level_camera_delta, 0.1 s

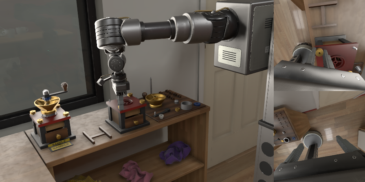R 531 306 1769, 0 100 0, 85 0 52, 110. L -102 544 1288, 0 100 0, -23 0 97, 24. Base. Camera 674, -2 35 94, 100 5 0

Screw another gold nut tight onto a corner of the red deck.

R501500500 L501500500501557500476 B500500500
